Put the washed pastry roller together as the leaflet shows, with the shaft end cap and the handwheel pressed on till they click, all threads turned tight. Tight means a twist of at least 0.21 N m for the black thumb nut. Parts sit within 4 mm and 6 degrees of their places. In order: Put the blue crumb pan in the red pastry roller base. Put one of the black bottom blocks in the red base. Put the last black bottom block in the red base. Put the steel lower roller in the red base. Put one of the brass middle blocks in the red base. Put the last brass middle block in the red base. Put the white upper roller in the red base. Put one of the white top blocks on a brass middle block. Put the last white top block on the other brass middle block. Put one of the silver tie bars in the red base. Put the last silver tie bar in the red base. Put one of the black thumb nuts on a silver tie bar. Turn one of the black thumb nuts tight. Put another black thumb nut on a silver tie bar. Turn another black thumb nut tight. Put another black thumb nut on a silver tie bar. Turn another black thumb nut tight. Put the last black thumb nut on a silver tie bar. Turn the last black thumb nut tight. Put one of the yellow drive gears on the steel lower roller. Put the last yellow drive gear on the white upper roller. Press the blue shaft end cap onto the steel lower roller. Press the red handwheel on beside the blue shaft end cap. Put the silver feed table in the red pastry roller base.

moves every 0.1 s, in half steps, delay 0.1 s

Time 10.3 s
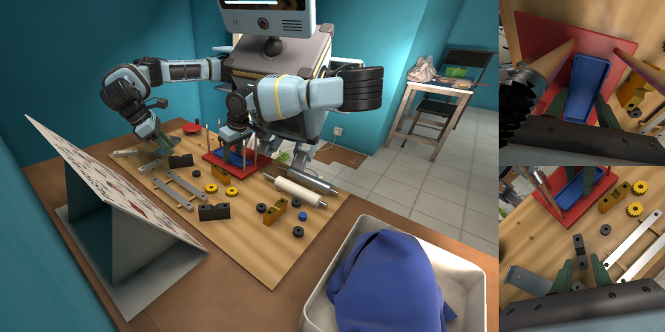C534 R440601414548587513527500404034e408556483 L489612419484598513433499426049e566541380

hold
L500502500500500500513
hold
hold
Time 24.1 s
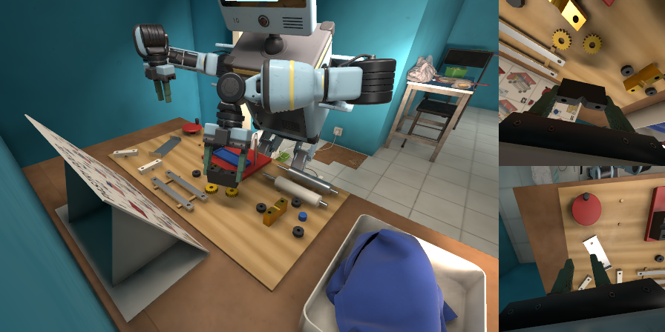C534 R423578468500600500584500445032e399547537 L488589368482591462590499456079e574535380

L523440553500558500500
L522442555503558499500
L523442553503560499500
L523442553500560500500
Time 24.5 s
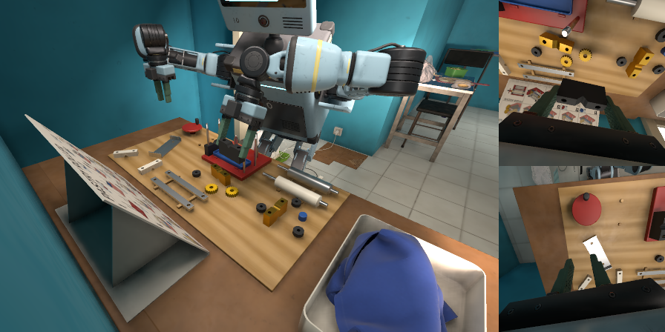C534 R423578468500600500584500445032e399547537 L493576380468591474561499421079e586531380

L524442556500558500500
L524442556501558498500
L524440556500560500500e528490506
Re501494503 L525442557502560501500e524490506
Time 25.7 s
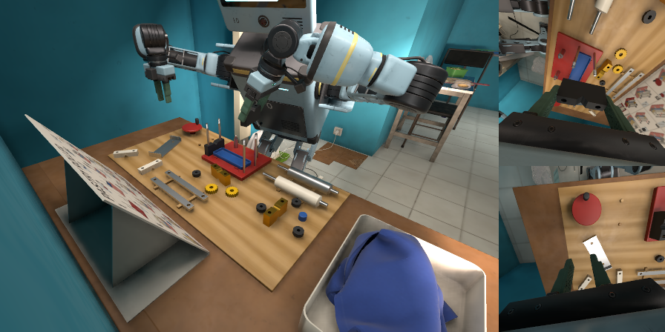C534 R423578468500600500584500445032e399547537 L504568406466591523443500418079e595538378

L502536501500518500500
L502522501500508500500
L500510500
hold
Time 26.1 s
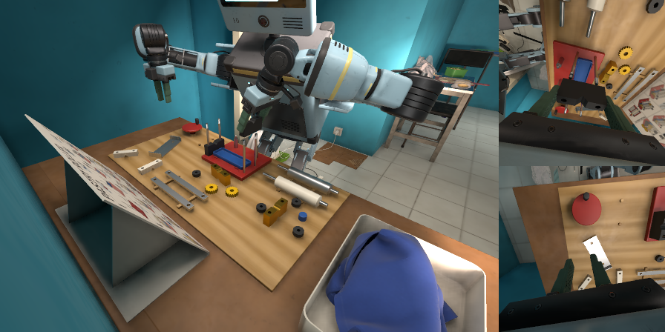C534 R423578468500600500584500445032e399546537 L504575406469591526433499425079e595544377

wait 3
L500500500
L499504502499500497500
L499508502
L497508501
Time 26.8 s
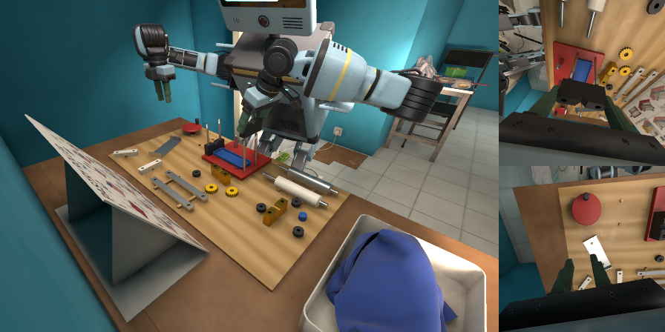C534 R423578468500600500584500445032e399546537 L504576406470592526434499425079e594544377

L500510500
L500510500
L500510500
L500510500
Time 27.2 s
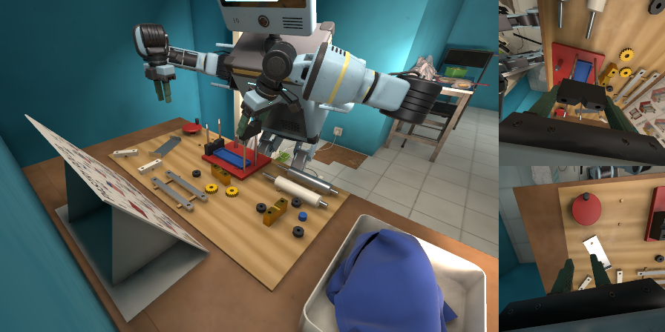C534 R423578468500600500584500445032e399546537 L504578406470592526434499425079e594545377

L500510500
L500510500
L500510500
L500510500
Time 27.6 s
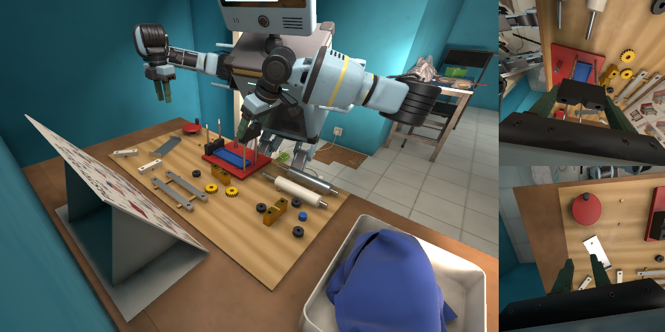C534 R423578468500600500584500445032e399546537 L504580406470592526434499425079e595546376

L500510500
L500510500
L500508500
L500508500
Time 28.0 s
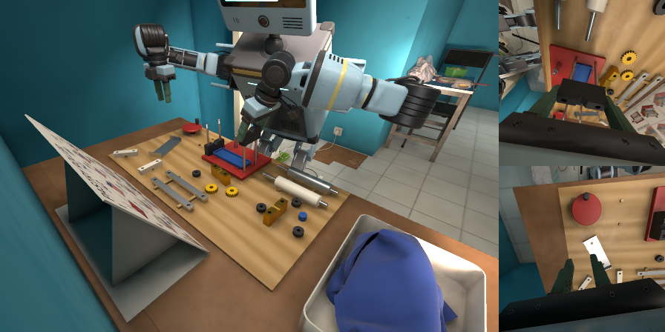C534 R423578468500600500584500445032e399546537 L504583406470592526434499425079e595547376

L502506501
hold
L500500500
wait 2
L500510500
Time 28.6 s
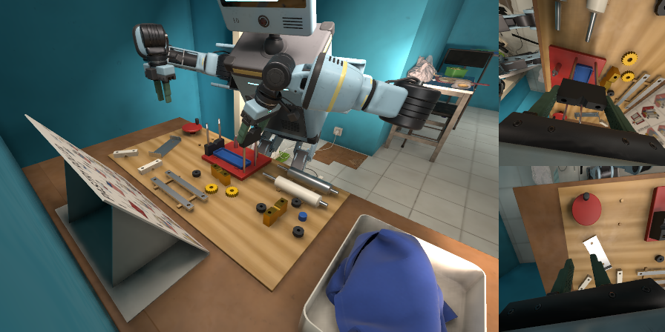C534 R423578468500600500584500445032e399546537 L504584406470592526434499425079e595548376

L500522500
L500536500502502501500
L500544500e507516499
L500550500
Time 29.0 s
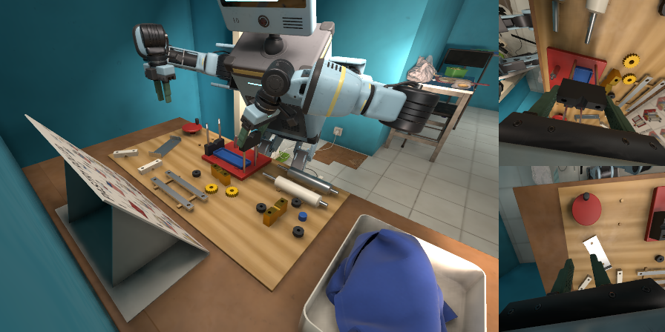C534 R423578468500600500584500445032e399546537 L504588406470592526433500426079e595550376

L500548500
L500550500
L500548500
L502544501
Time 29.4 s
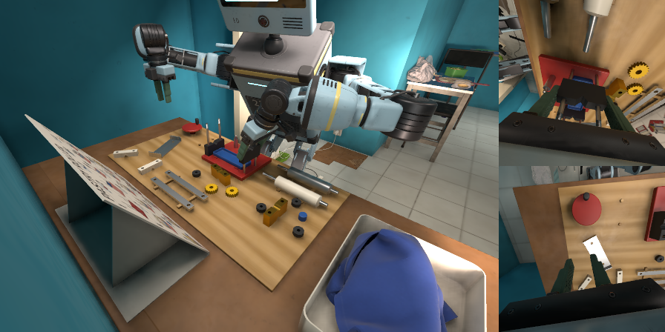C534 R423578468500600500584500445032e399546537 L504601406470592527433500426079e596556376

L500538500
L500526500
L500514500
hold
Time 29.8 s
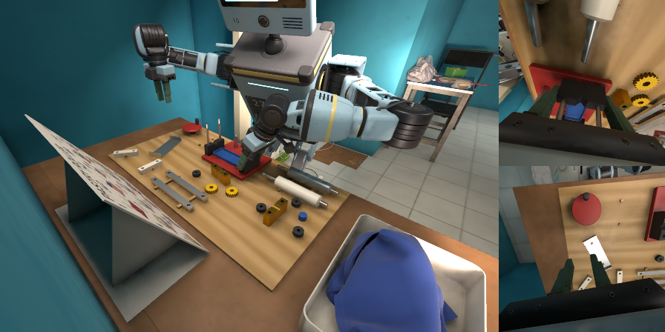C534 R423578468500600500584500445032e399546537 L504608406470592527433500426079e596559376

hold
hold
L500500500500500500513
hold
hold
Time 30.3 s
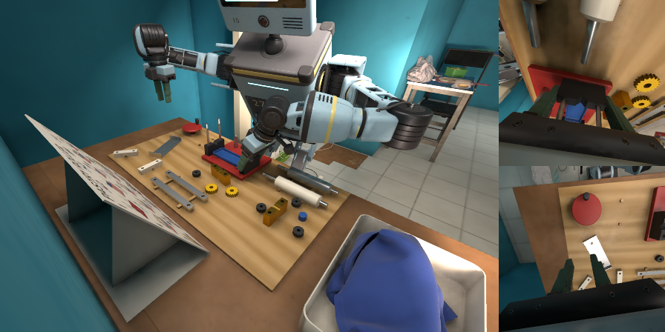C534 R423578468500600500584500445032e399546537 L504608406470592527433500426089e596560376

hold
L500496500
L500488500
L500470500
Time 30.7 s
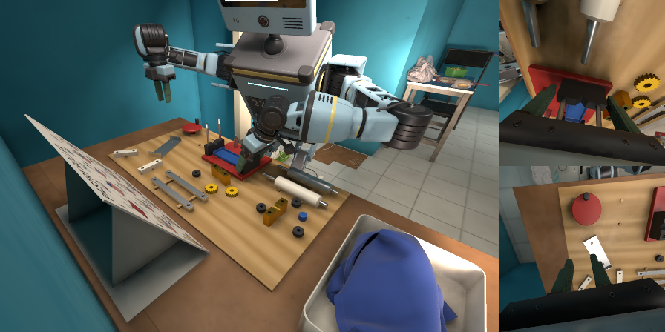C534 R423578468500600500584500445032e399546537 L504608406470592527433500426092e596560376

L500450500
L501426498499500497500e493454501
L501404498497500497500
L504398500495500496500
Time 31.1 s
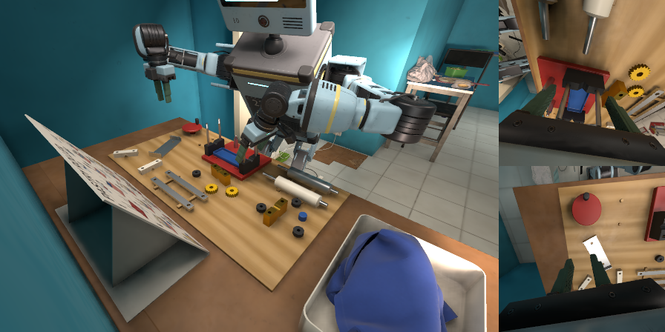C534 R423578468500600500584500445032e399546537 L504594406471592526433500426092e595550376

L511406496495500496500
L526428491496500494500
L545464487498500495500
L566502479497500497500
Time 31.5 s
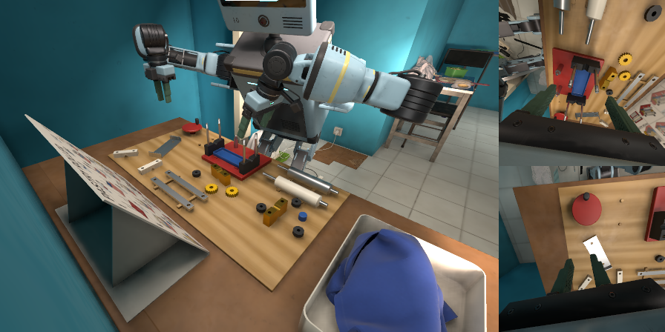C534 R423578468500600500584500445032e399546537 L508576405474594523433500426092e598543377

L584536473495500496500e584518513
L593556471496500494500e592524518
L598560471496500494500
L598562471495500496500
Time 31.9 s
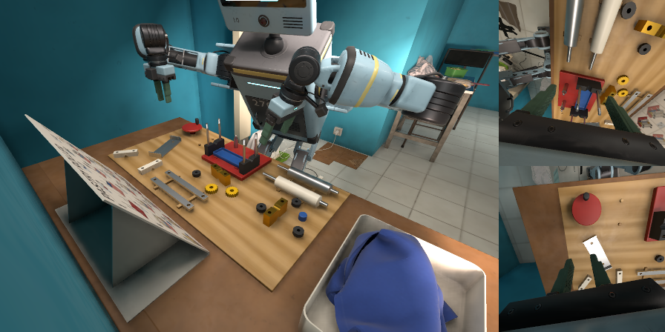C534 R423578468500600500584500445032e399546537 L527585399477595520433500426092e618549381

L593564471495500496500
L580560476496500494500
L563550481
L541536487499500497500
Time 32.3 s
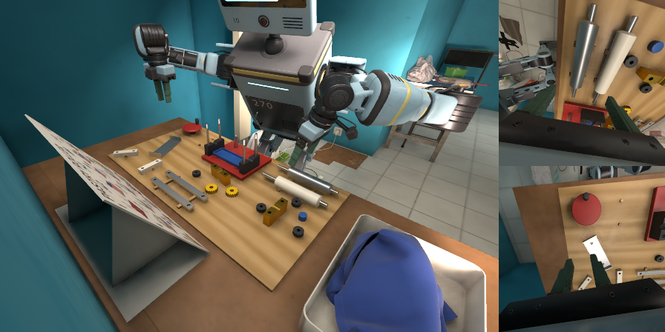C534 R423578468500600500584500445032e399546537 L545596393480596517433499426092e632554388

L521524492
L508514497
hold
hold
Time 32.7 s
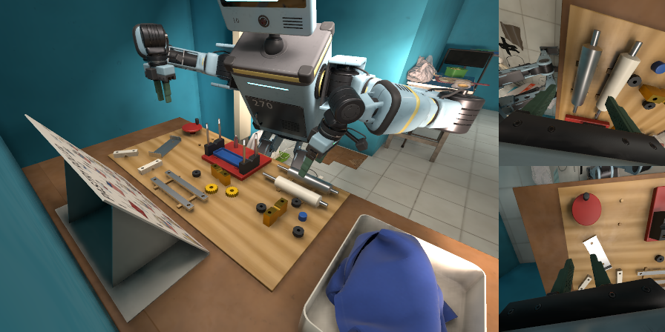C534 R423578468500600500584500445032e399546537 L551603391481597517433500426092e638557391

hold
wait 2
L500500500500500500460
L500500500500500500460
L500500500500500500466
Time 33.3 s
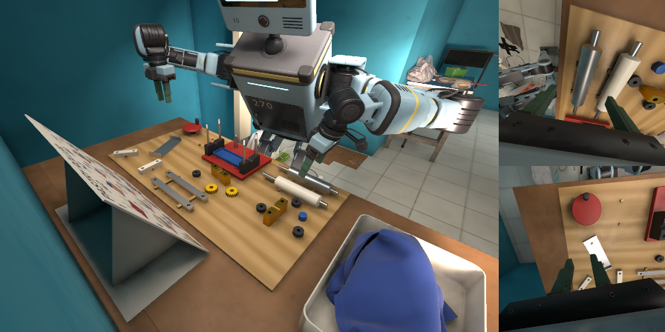C534 R423578468500600500584500445032e399546537 L550603391481597517433500426077e637557391

hold
hold
hold
L500504500
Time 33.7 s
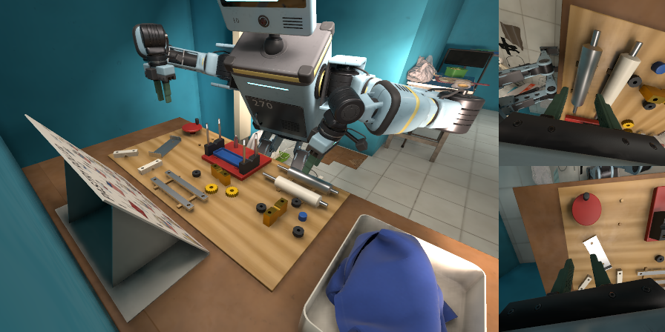C534 R423578468500600500584500445032e399546537 L550603391481597517433500426050e637557391

L500510500
L500524500
L503538499498500499500
L503542499
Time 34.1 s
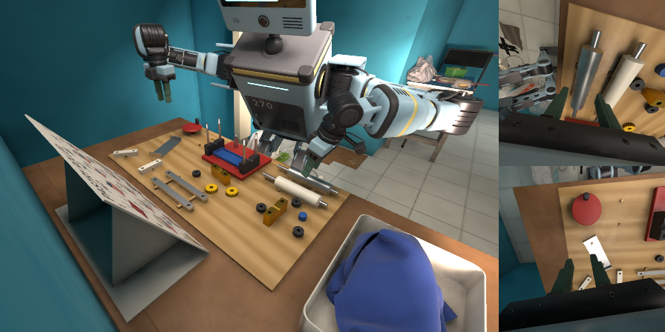C534 R423578468500600500584500445032e399546537 L551608391481597517433500426050e638558392

L500538500e502504501
L500530500
L500518500
L500508500
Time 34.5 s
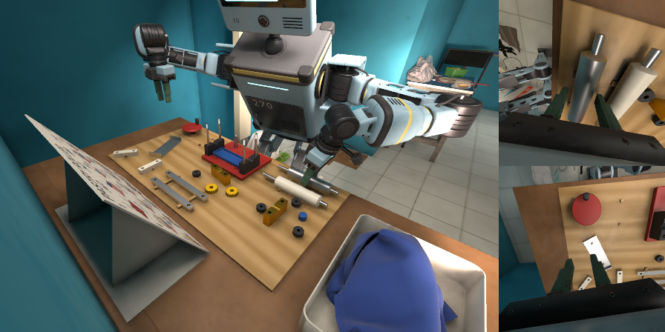C534 R423578468500600500584500445032e399546537 L551614391481597516433500426050e638559392

hold
hold
L500500500500500500470
hold
hold
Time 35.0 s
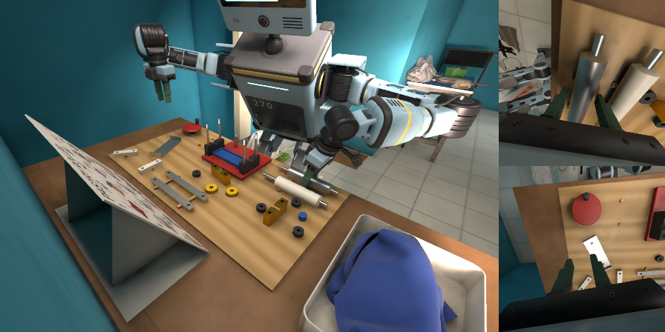C534 R423578468500600500584500445032e399546537 L551615391481597516433499426040e638559392

hold
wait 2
L500496500
L500488500
L500468500
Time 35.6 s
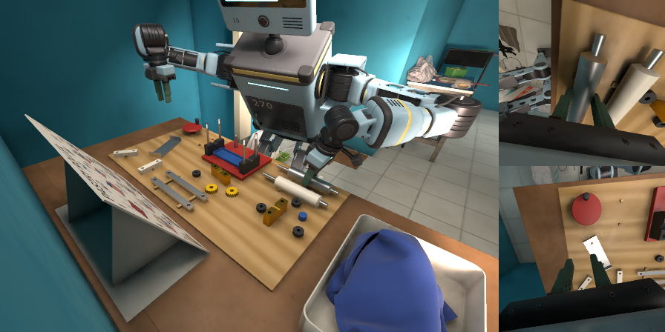C534 R423578468500600500584500445032e399546537 L551614391481597516433500426035e638559392

L498444499
L500416500
L500396500
L495390502e487462490
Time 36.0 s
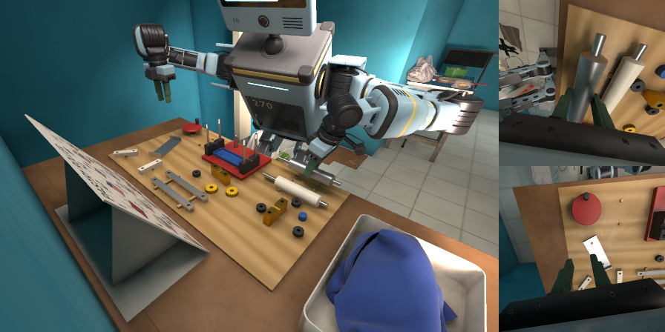C534 R423578468500600500584500445032e399546537 L551600391481597516433499425035e637555391

L484394506
L466408513
L444430524
L421452536
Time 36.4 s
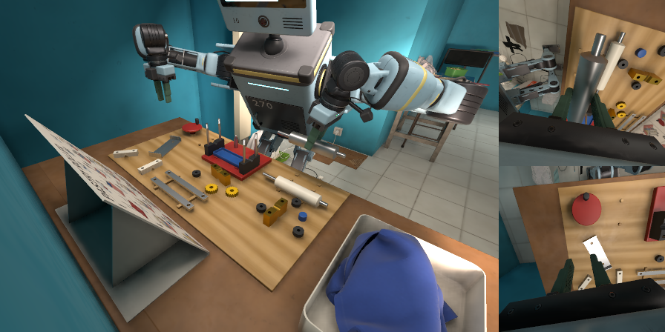C534 R423578468500600500584500445032e399547537 L546579394481597516433499425035e628547386

L405468544e405462463
L396476549e394464467
L393480550e389464476
L392482549e385466485
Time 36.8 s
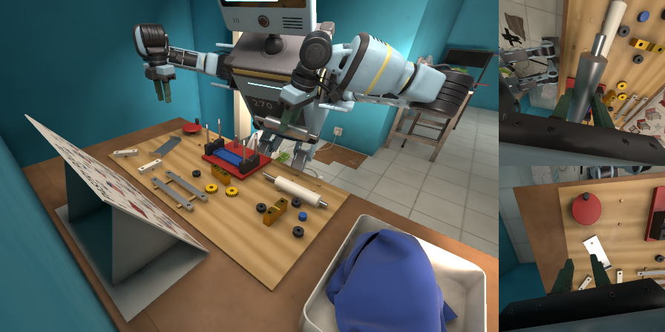C534 R423578468500600500584500445032e399546537 L524573403481597516433500426035e604539379

L392482549e381472494
L395484546e387474503
L400492544e395478511
L416512538e412492512
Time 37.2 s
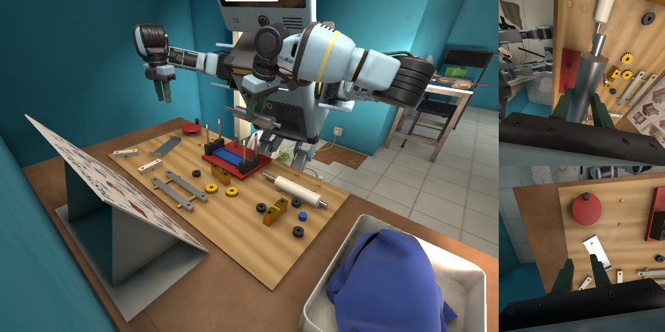C534 R423578468500600500584500445032e399547537 L504571413482597516433500426035e585535379

L437538529e433510508
L460564517e466528498
L482588505e481542494
L496592500e496546489
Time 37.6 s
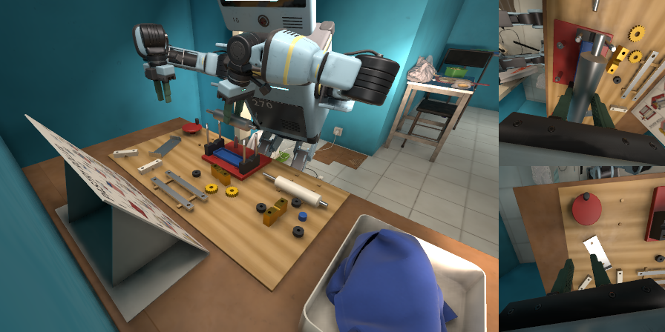C534 R423578468500600500584500445032e399546537 L489582420481597516433499425035e569539380

L501580498e501540492
L503558499
L501532498
L501514498
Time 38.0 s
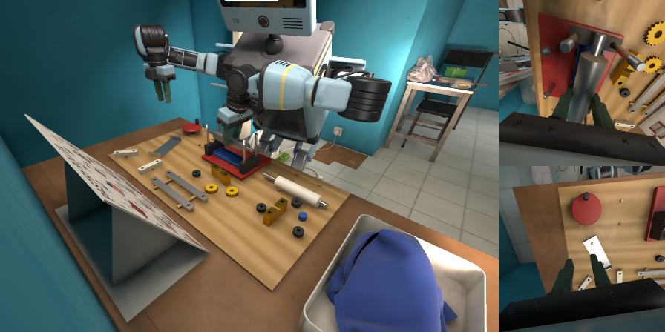C534 R423578468500600500584500445032e399547537 L488598420481597516433499425035e569546378

hold
hold
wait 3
L501500503
L501506503
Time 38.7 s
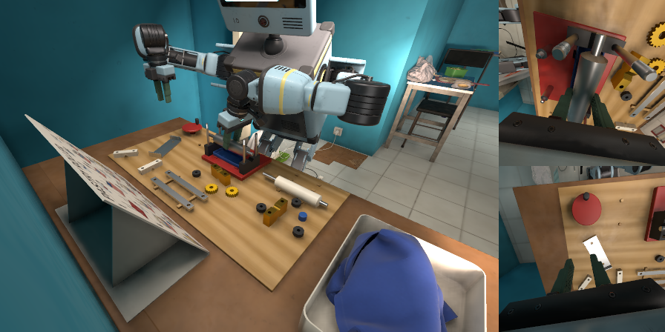C534 R423578468500600500584500445032e399547537 L488599419481597516433499425035e569547378

L501510503502500501500
L499512502
L500512500
L500510500
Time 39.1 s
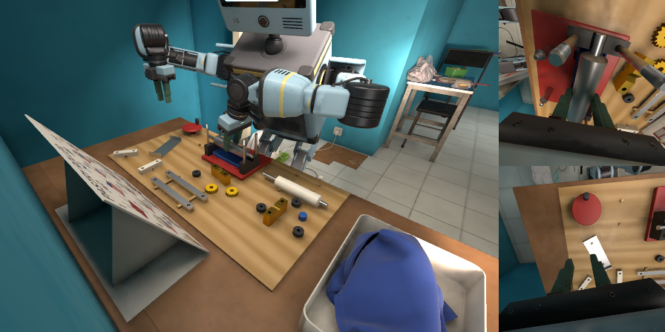C534 R423578468500600500584500445032e399547537 L488602420481597516433499425035e569549378

L502508501
L502504501
L501500498
hold
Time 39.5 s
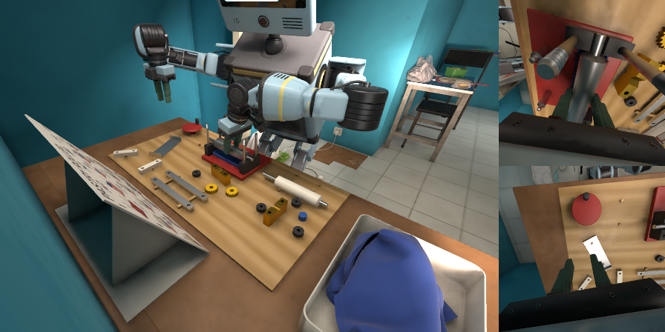C534 R423578468500600500584500445032e399547537 L488604420481597516433499425035e569550378

hold
hold
R500500500500500500540 L499500502500500500540
R500500500500500500540 L499500502500500500540
R500500500500500500540 L500500500500500500540
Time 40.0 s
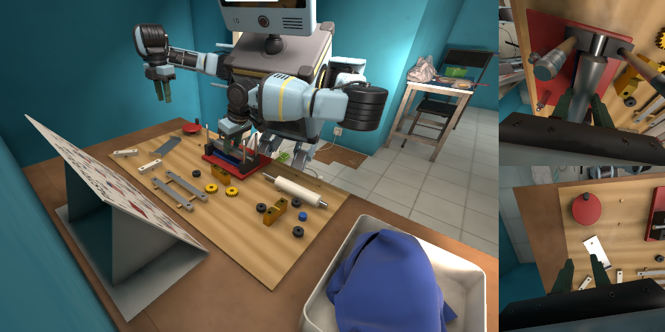C534 R423578468500600500584500445044e399547537 L488604420481597516433499425049e568550378

R500500500500500500540 L501502498500500500538
R500500500500500500528
hold
hold
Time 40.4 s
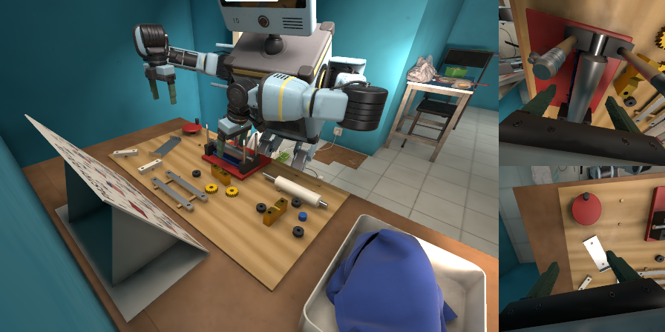C534 R423578468500600500584500445094e399547537 L488605420481597516433499425094e569550378

hold
L502496501
L502488501
R500496500 L500470500
R503486499 L500450500
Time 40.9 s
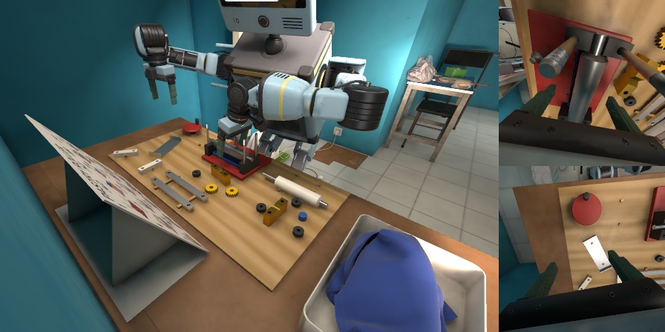C534 R423578468500600500584500445094e399546537 L489603420481597516433499425094e569548378

R508480491503502499500 L500428500e499458506
R521480476503506497500 L500408500e502446510
R535486459503508497500 L499398497
R550498441504508495500 L503402493
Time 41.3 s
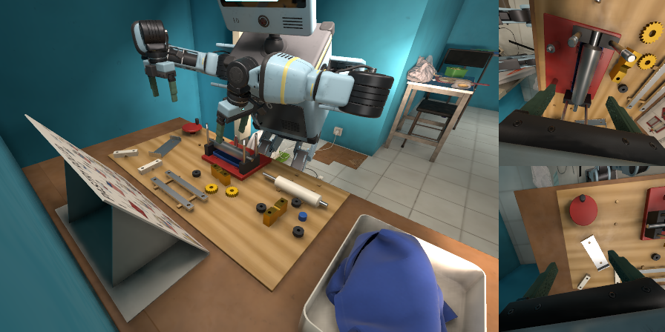C534 R426574465501600502582500443094e399543529 L488585420481597516434499425094e569538380

R561510426507508494500e506478407 L511422479
R568522418507508494500e513478399 L520452459
R572528414505510493500 L531488439
R573530412505510493500 L540520424
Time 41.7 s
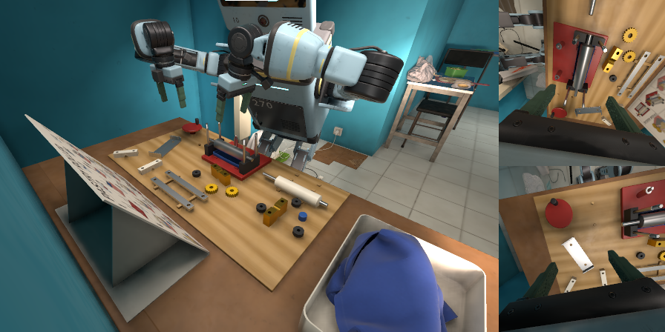C534 R440577448505600506578500438094e401539507 L492571414481597516433499425094e575535380

R573530412504508495500 L545540413
R572530414504508495500e542498398 L547548407
R572528414505510493500 L548550405
R573528412505510493500 L548550405e554532495
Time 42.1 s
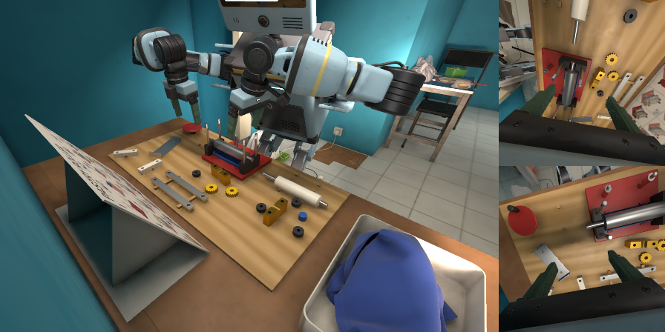C534 R456583429510599510574500432094e410540484 L502579394481597517433500425094e589543377

R573530412504510495500 L548550405e551530498
R572530414504510495500 L548548405e546528500
R566534418504508495500 L546548409e539526502
R558542427504508495500 L545548413
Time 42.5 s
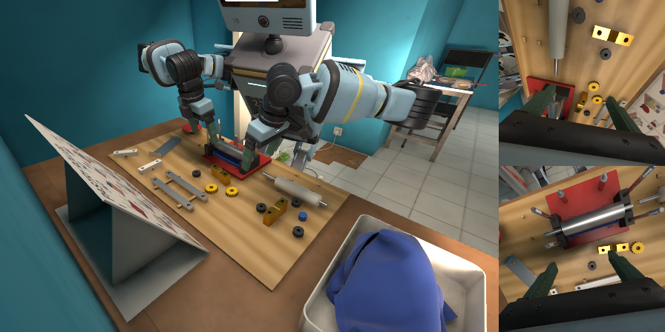C534 R472590409515598514568500427094e425543464 L512590373481597517433500426094e599550376

R545546446504508495500 L540548424
R529546463502506496500 L530542441
R516538479501504498500 L519530462
R506528492501502498500 L509520480
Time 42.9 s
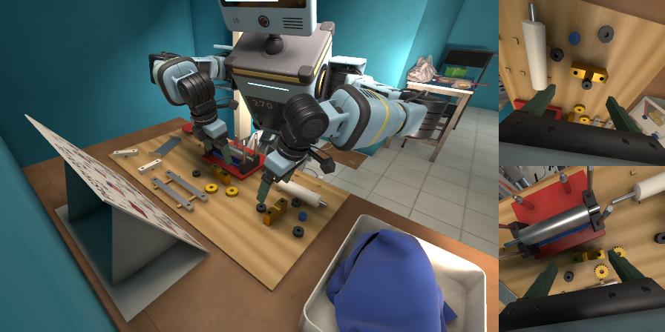C534 R480599399518597517565501424094e433548457 L520599359481597517433500426094e602554377

R501516498 L504510491
L501504498
hold
hold
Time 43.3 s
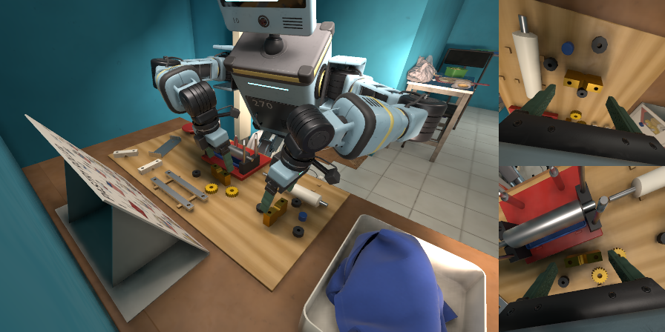C534 R481603398519597517564501423094e434550456 L521602356481597516433500426094e602555377

L500500500
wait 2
R498508499
R498520499
R498532499
R498540499499502497500
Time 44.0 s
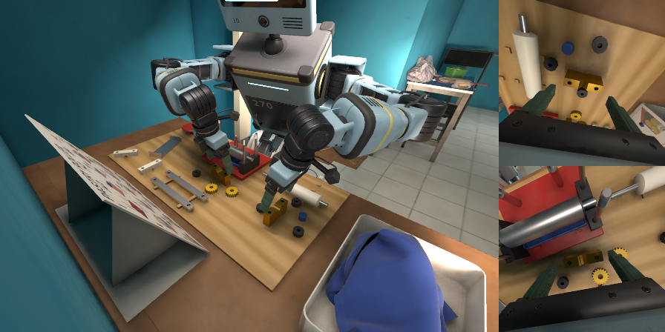C534 R481607398519597517564501423094e433553456 L521602356481597516433500425094e602555377

R500540500
R500532500500500500500
R503522499
R500512500
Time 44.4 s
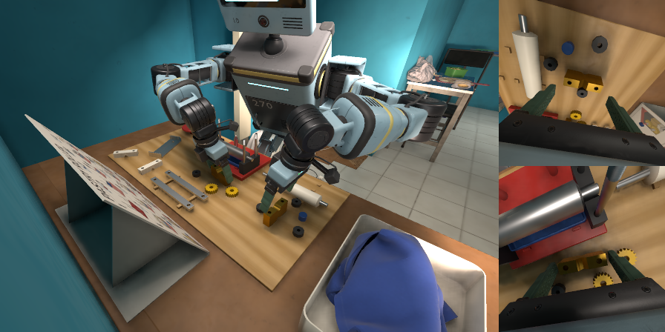C534 R481614398520597517564500423094e433557456 L521602356481597516433500425094e602555377

hold
hold
hold
R500500500500500500470
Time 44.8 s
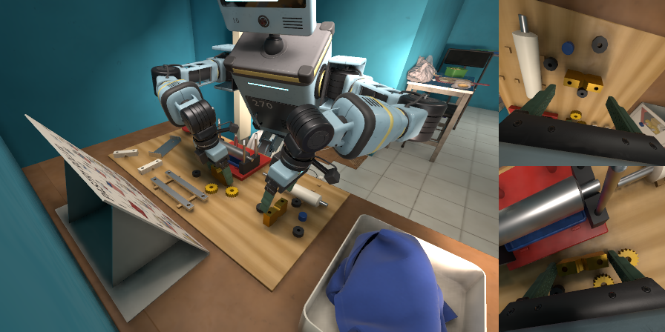C534 R481614398520597517564500423094e433557456 L521602356481597516433500425094e602555377

hold
hold
hold
hold
R500492500
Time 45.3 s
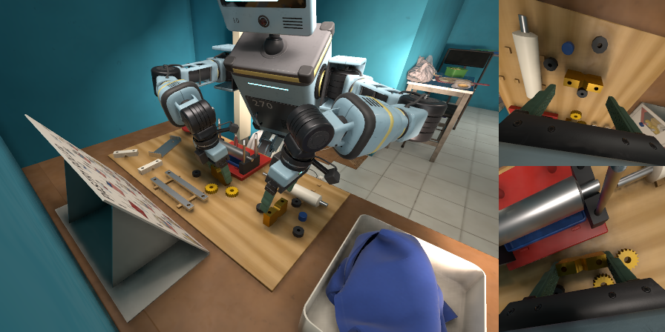C534 R481614398520597517564500423080e433557456 L521602356481597516433500425094e602555377

R500482500500502500500
R501460503500510500500e497470503
R499442506500518500500
R497424516500530500500
